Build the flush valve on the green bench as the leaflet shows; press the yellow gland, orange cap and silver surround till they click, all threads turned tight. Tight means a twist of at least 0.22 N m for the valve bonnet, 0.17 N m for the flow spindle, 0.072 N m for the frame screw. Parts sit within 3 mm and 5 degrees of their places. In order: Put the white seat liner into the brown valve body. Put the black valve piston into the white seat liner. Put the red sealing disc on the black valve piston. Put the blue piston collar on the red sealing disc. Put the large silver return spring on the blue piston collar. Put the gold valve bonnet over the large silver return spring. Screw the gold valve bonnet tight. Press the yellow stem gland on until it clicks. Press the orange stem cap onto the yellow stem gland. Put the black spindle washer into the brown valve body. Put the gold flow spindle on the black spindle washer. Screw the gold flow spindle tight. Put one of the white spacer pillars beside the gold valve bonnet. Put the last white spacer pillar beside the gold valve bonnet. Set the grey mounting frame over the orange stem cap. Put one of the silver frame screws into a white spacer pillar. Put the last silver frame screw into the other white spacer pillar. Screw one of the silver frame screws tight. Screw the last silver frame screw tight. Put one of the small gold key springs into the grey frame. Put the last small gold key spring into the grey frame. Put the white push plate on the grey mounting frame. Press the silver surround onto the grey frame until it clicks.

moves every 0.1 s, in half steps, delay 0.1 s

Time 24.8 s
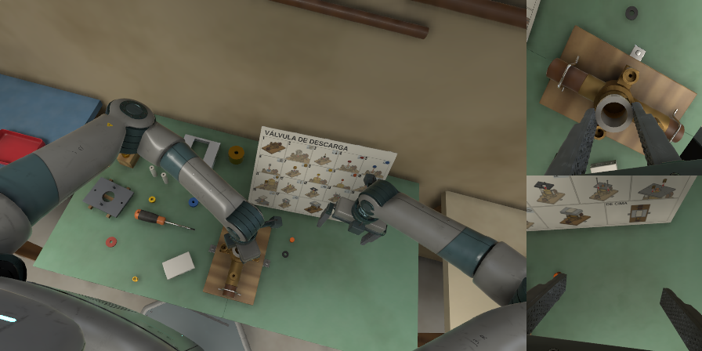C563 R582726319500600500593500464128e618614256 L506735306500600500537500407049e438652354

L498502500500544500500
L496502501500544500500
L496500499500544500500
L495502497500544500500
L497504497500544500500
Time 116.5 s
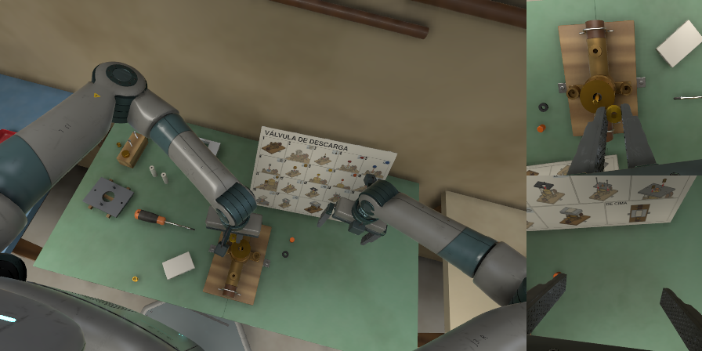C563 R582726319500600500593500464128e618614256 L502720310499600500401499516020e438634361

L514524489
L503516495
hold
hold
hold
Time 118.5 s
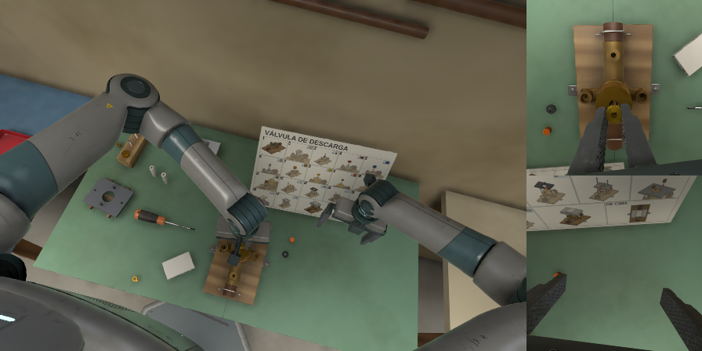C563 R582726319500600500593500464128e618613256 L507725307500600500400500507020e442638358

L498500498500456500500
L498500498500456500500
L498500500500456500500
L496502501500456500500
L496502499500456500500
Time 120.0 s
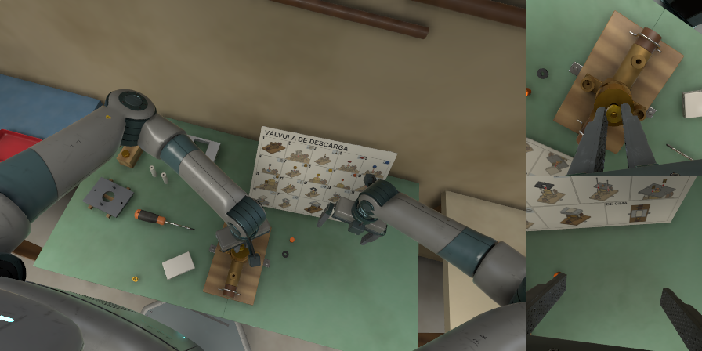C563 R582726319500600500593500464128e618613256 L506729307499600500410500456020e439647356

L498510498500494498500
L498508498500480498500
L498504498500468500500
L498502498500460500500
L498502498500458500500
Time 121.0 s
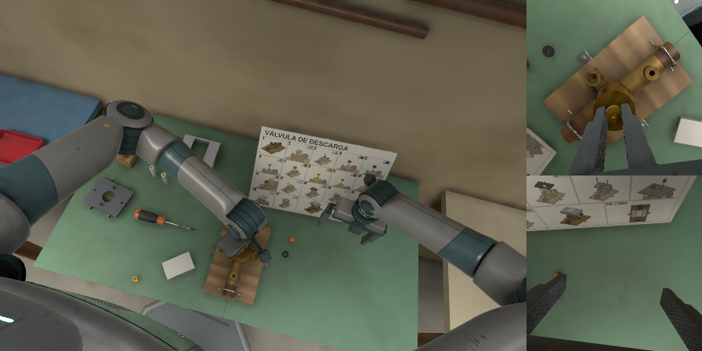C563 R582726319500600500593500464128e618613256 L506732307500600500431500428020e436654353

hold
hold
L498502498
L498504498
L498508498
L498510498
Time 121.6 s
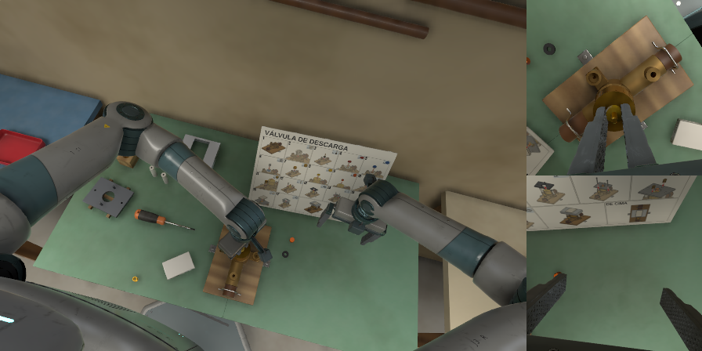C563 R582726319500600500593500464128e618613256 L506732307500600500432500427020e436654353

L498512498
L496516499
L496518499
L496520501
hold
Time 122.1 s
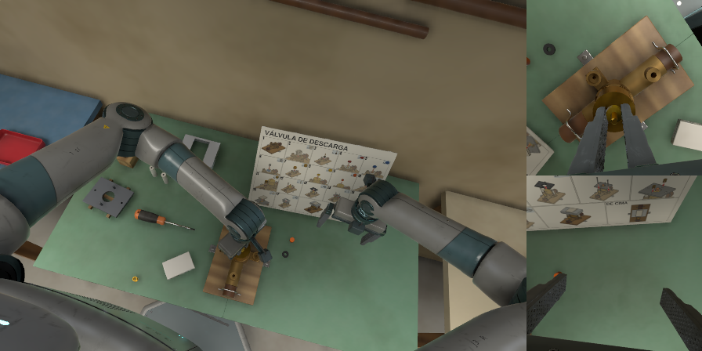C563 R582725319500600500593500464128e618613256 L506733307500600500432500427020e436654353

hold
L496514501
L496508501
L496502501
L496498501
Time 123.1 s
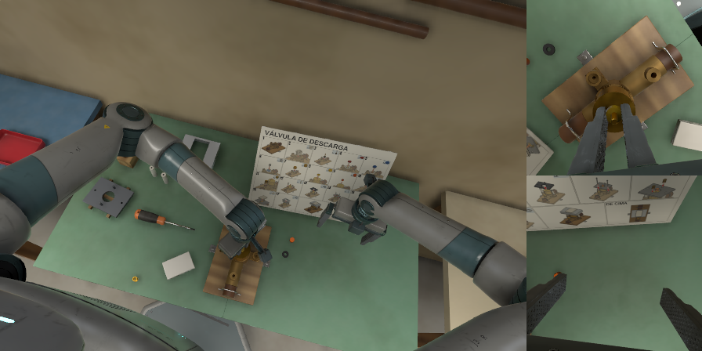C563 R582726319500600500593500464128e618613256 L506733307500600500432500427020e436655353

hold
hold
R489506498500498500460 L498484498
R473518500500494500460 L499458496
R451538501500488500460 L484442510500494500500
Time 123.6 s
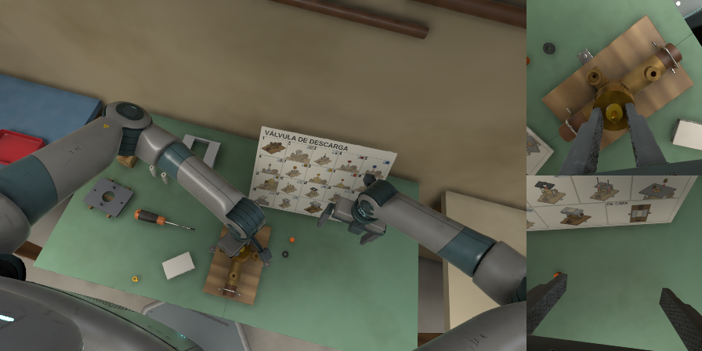C563 R581726319500600500593500464110e618614256 L506732307500600500432500427032e436654353

R429556502500482500460 L456444533500486500500e456462533
R410572502500478500460 L423462559500474500500
R400578504500476500479 L397484577500466500500
R396580503502474500500e451562573 L385500588500460500500
R398580503502474500500e447562572 L379508591500460500500
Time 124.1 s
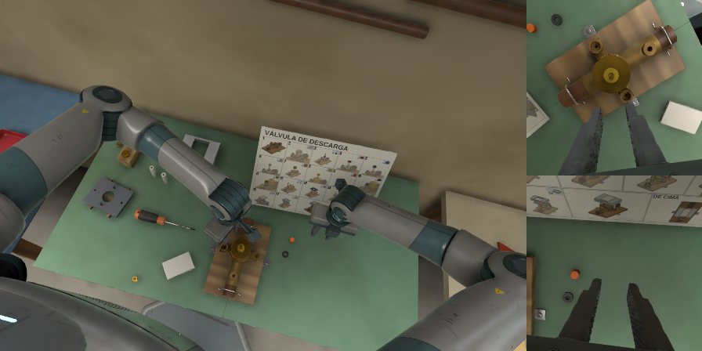C563 R567739320500600499597500477036e613621266 L495724316500600500443500418032e425649359

R410572500502478500500 L377510592500458500500
R426560500502482500500 L377512592500458502500
R449540499500488500500 L377512592500458502500
R469522499 L378514594500458502500
L378514594500458500500
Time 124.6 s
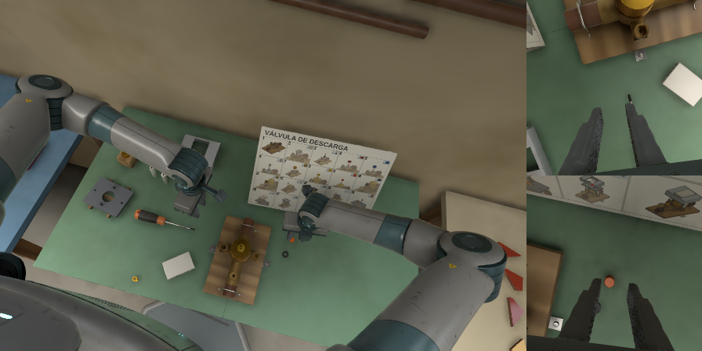C563 R552751321500600500599500490036e604632277 L471726335500600499469500405032e395646361

L376514594500458500500e365468476
L378512594502458500500
L378512594502458500500
L378512594502458500514
L378512594500458502500
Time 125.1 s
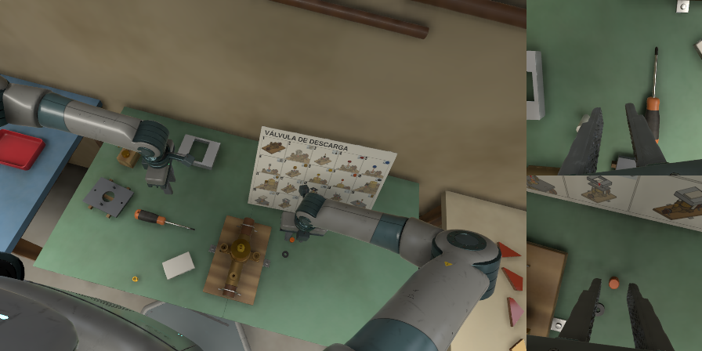C563 R550752321500600500600500491036e603633278 L447729354500600499497499400032e367641357

L378512594500458502500
L380512593500458500500
L377512592502458500500e431472467
L378512594502458500500
L381512591502460502500
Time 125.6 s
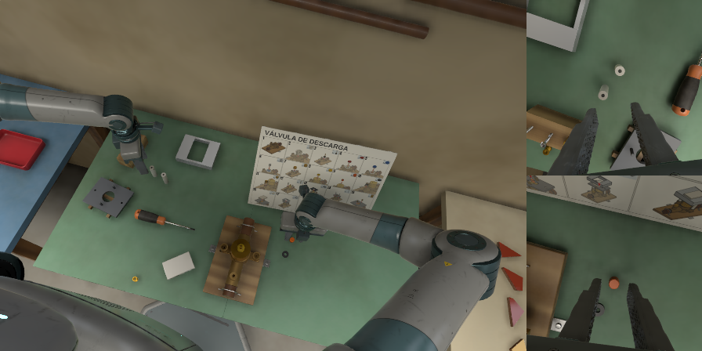C563 R550752321500600500600500491036e603633278 L423732373500600499526499403046e349635349

L387518588502462502500
L405528571500468500500
L435542548500476500500
L463540527
L484528512
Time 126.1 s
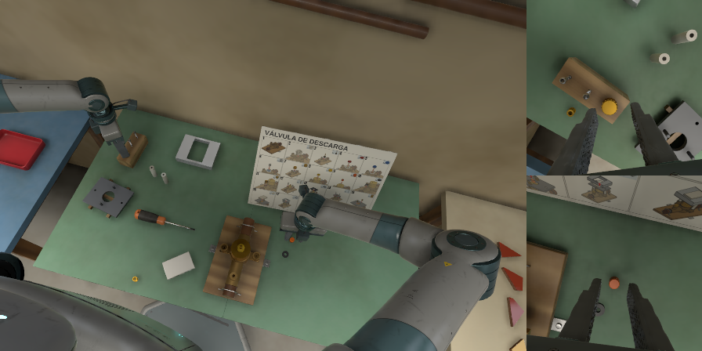C563 R550752321500600500600500491036e603633278 L404738388501600499547499412046e341633344

L495512503
hold
hold
hold
hold
hold
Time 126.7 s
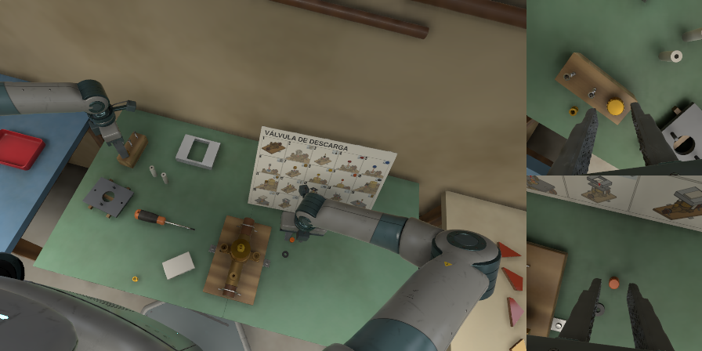C563 R550752321500600500600500491036e603633278 L403741390500600499549499413046e342635344

R502500498 L503498497
L505496497
hold
hold
R502498498
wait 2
R500514498
R500530498
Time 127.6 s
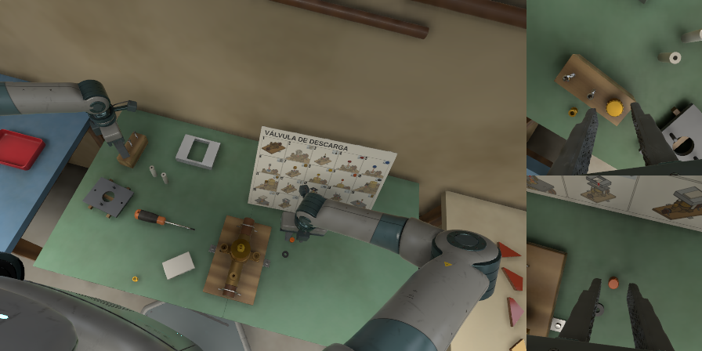C563 R551752321500600500600500491036e603633278 L404741389500600499549499413046e342635344

R499540496
R499538496
R500524498
hold
hold
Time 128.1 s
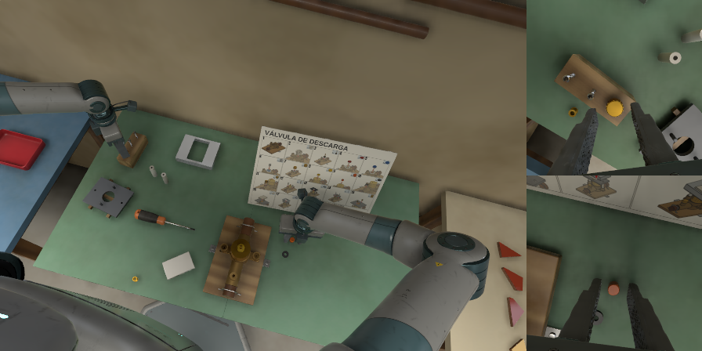C563 R550758321500600499600500491036e601638278 L404741390500600499549499413046e342635344

R500500498
R502500498502500500464
hold
hold
hold
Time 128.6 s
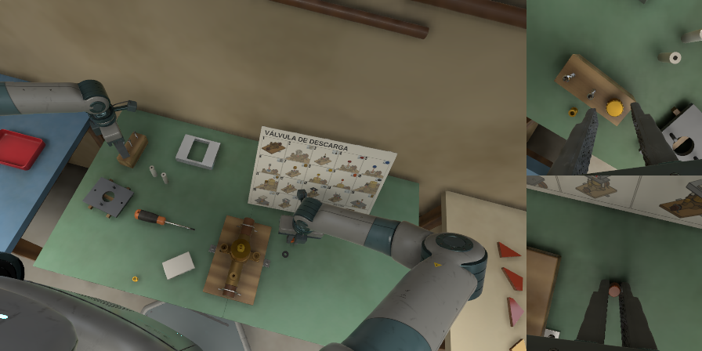C563 R551759321500600500600500491014e601638278 L404741389500600499549499413046e342635344

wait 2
R491476496500496502500
R479452490500494502500e504470509
R451426483500486500500
R424414472500480500500
R404408465498474500500
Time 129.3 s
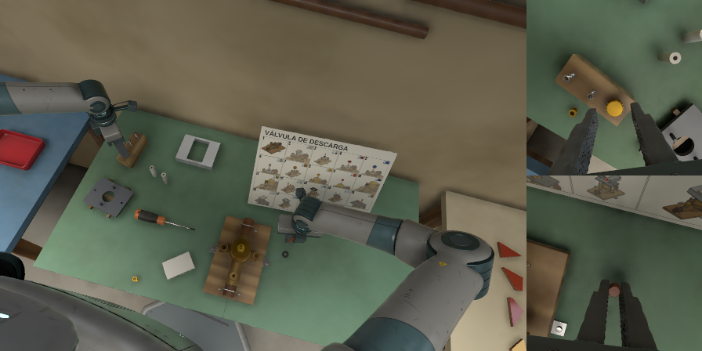C563 R548753320500600501600500494014e602634278 L404741390500600499549499413046e342635344

R395406463498472500500
R393404461498470500500e466460557
R393404461498470500500
R393404461500470500500
R395408461500470500500
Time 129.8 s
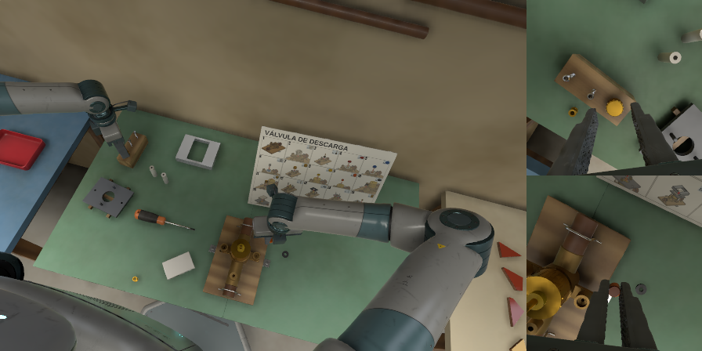C563 R527735313500600500599500513014e597627287 L403741389500600499549499413046e342635344

R403424463500472500500
R415446468498476500500
R441482475498482500500
R463512484
R484520491
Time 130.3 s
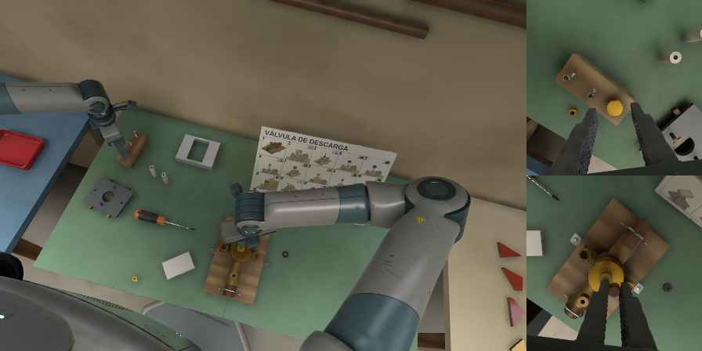C563 R509721307500600500595500530014e587623299 L403741389500600499549499413046e342635344

hold
hold
R501500496
hold
hold
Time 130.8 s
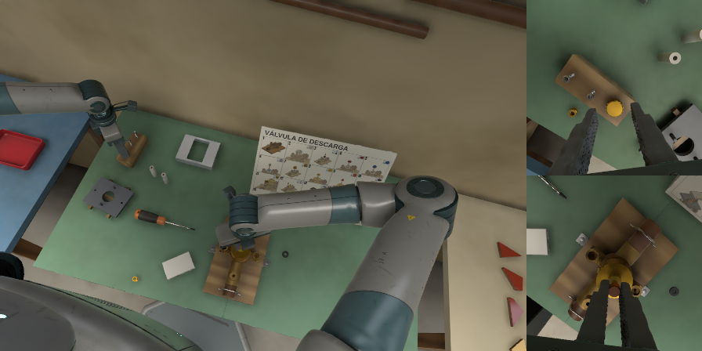C563 R506724307500600500595500532014e585626300 L404741389500600499549499413046e342635344

hold
R502500498
R502504498
R503506497500498500500
R503506497500486500500e495492505
R501504496500472500500
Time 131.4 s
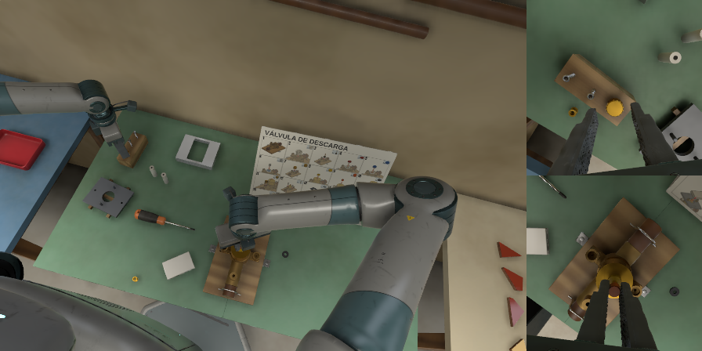C563 R507725306500600500595500533014e585626300 L403741390500600499549499413046e342635344

R501502496500462500500
R501502496500458500500
R502502498500458500500
R502502498500456500500
R502502500500456500500
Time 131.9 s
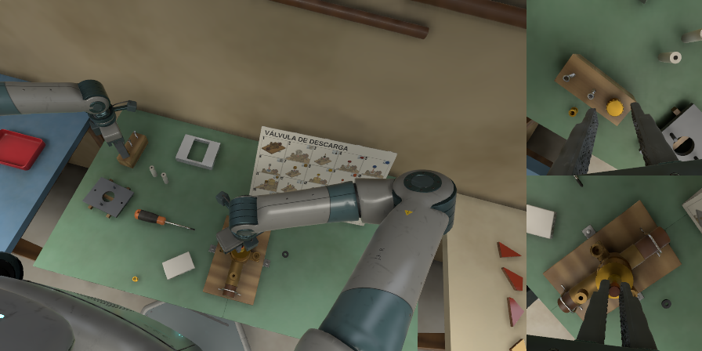C563 R507726306500600500583500556014e584623302 L403741390500600499549499413046e342635344

R502502500500456500500e489474515
R500502498500456500500
R499502496500458500500
R499502496500470500500
R502504498
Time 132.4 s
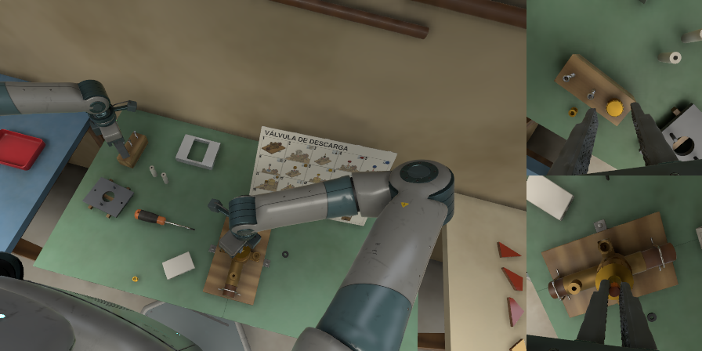C563 R507726306500600500563500578014e581619304 L403741390500600499549499413046e342635344

hold
hold
hold
hold
R501502496
R501504496
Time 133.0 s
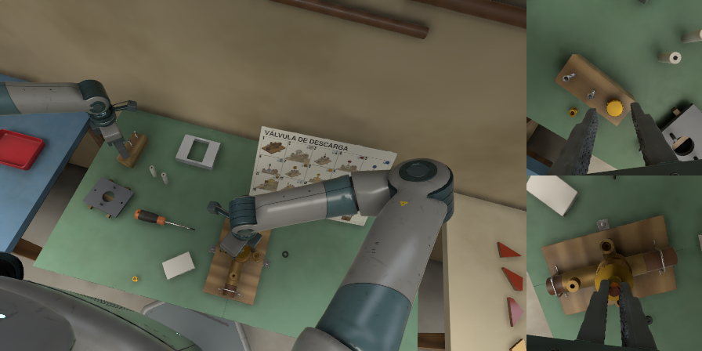C563 R507727306500600499559500581014e581619305 L404741390500600499549499413046e342635344

R501506496
R502508498
R502510498
R502512498
R502514498
R501516496 L502498498
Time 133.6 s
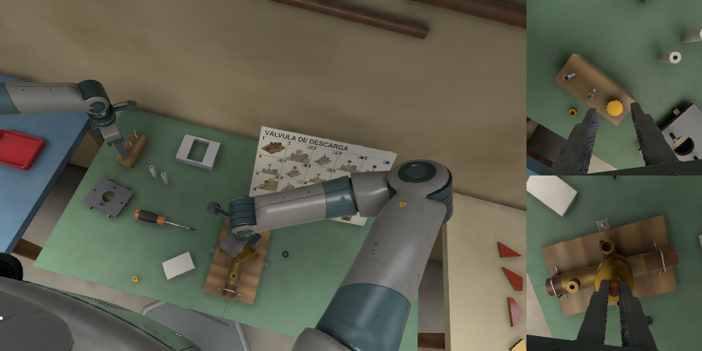C563 R507728306500600500559500581014e581619305 L403741389500600499549499413046e342635344

hold
hold
R503512497
R503508497
R503504497
R501500496
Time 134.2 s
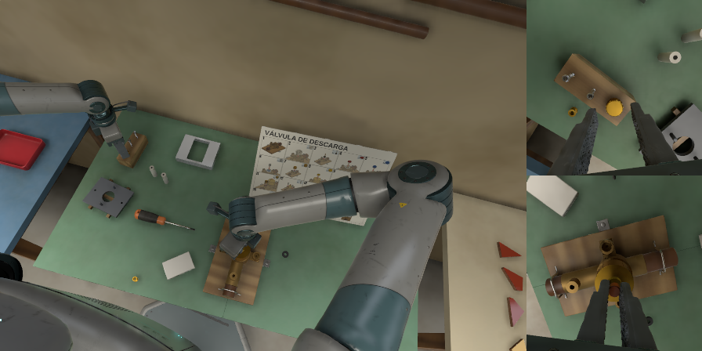C563 R507728306500600500559500581014e581620305 L403741389500600499549499413046e342635344

hold
R501500496
hold
hold
R502500498500500500510
hold
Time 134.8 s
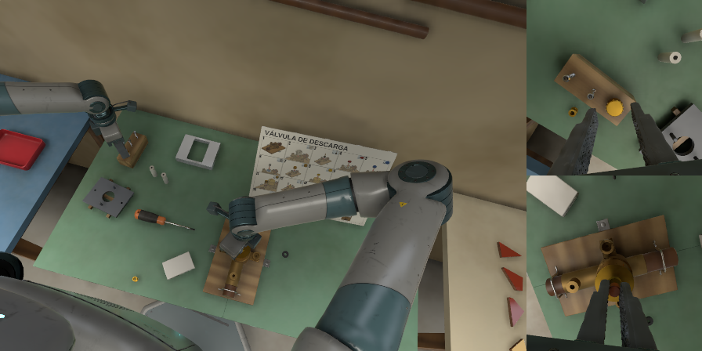C563 R507728306500600500559500581014e581620305 L403741389500600499549499413046e342635344

hold
hold
R502484498
R503458497
R528446498502496500500
R568450501502492500500
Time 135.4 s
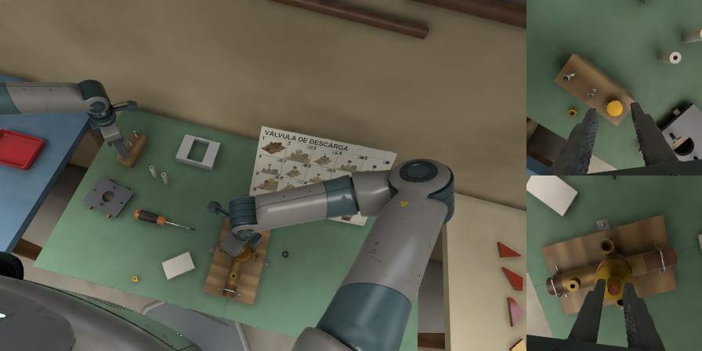C563 R507726306500600500559500581024e581618305 L403741389500600499549499413046e342635344

R606472504500488500500e586456429
R633498506500486500500e606484400
R639524505500486500517e604508390
R633548506500486500500e591536389
R614564505500488500500e568550404
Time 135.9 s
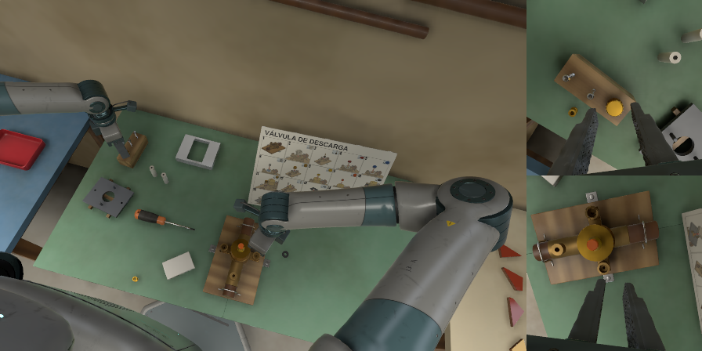C563 R526721308500600500553500585029e597612290 L404741389500600499549499413046e342635344

R589574502e544552431
R562578500500494500500e519552459
R539582499502496500500e505556476
R525586500e497574478
R514590499e492580481
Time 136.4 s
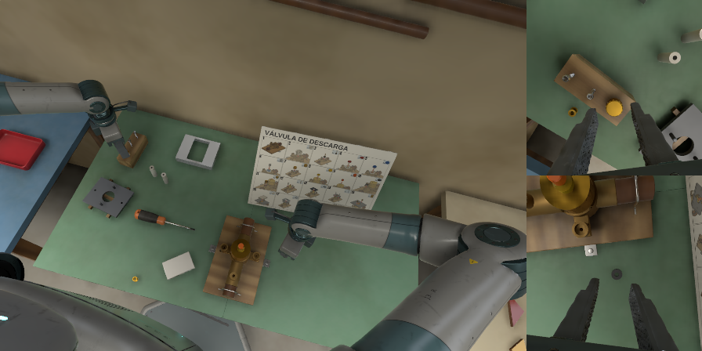C563 R543735309499600499548501588041e606621277 L404741389500600499549499413046e342635344

R508586498
R503580495
R500562498
R500538498
hold
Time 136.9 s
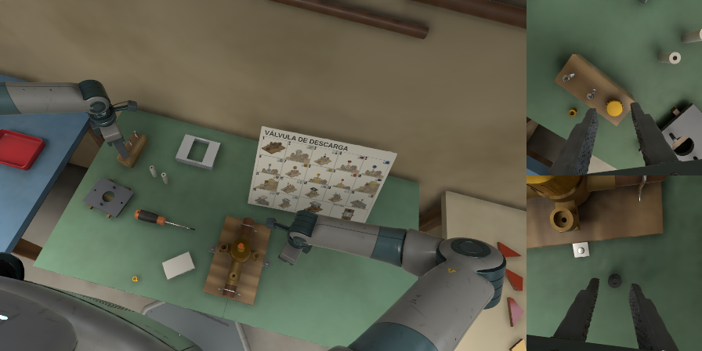C563 R544752309500600500547500588041e604635274 L404741389500600499549499413046e342635344

hold
hold
hold
R500510498
R500520498
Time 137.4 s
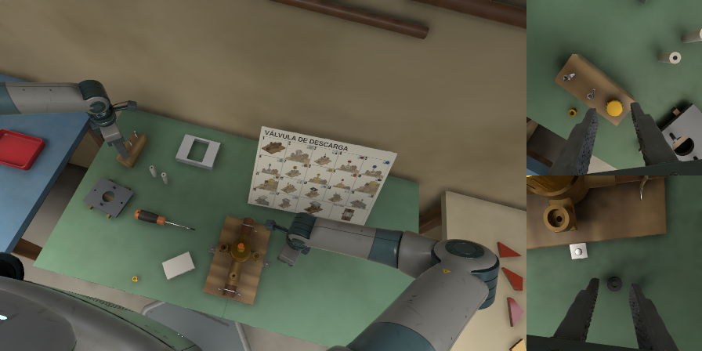C563 R545754309500600500547500588041e604636274 L404741389500600499549499413046e342635344

R500528498
R500526498
R502520498
hold
hold
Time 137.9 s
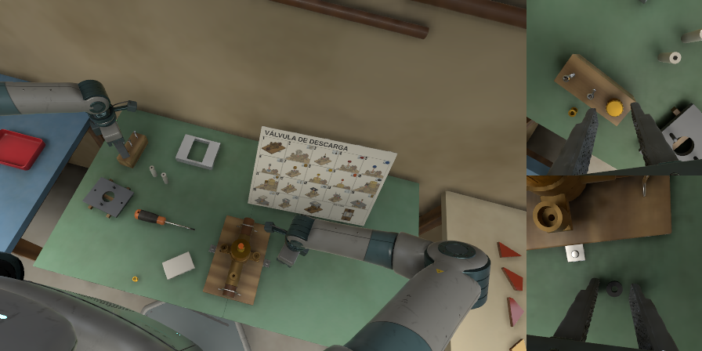C563 R545759309500600500547500588041e603639275 L404741389500600499549499413046e342635344

hold
R500498498500500500460
R500498498500500500460
R500498498500500500463
hold
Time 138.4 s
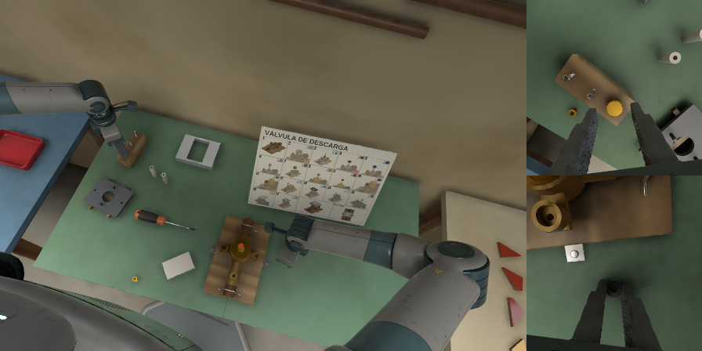C563 R545760309500600500547500588020e602640275 L404741389500600499549499413046e342635344

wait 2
R500474498
R500448498
R493412495e517444504
R483390488
R462380478
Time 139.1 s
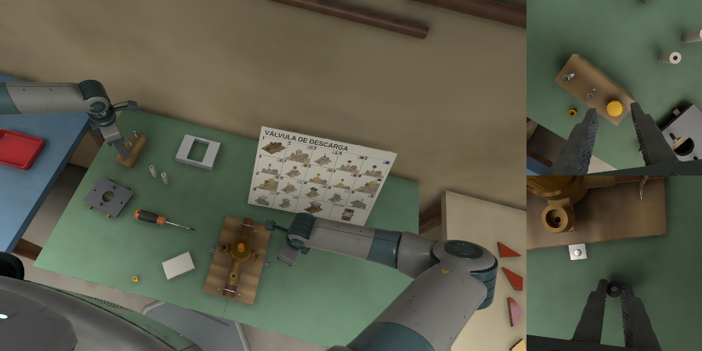C563 R544753309500600500547500588019e604636274 L404741389500600499549499413046e342635344

R439386465
R416406454
R397430446
R383450439
R377466436e431538573
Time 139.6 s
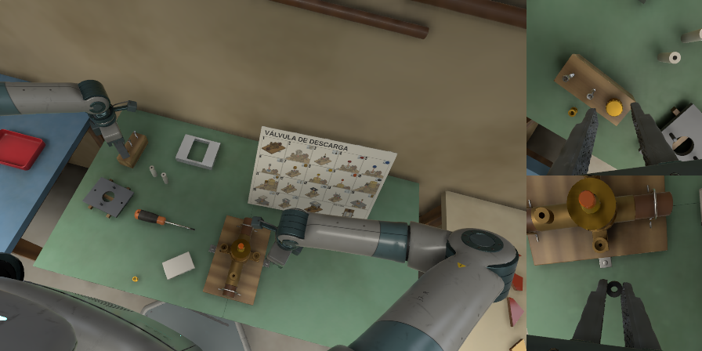C563 R532733303500600501548500588019e604628278 L404741389500600499549499413046e342635344

R379480437e421546576
R386494440
R408512449
R432528462
R457540475
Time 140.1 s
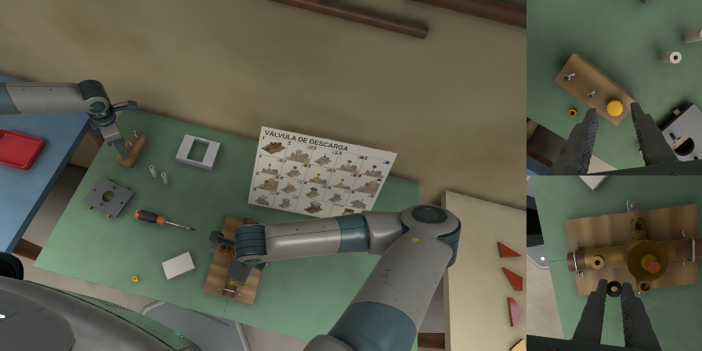C563 R509729291500600500547500588019e590638292 L403741390500600499549499413046e342635344

R473548482
R485550489
R492546492
R495534495
hold
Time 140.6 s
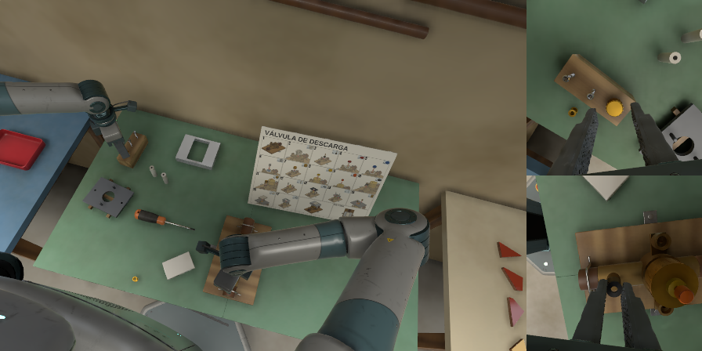C563 R503738288500600500548500588019e584647292 L404741389500600499549499413046e342635344

hold
hold
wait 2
R503498497
hold
R503500497
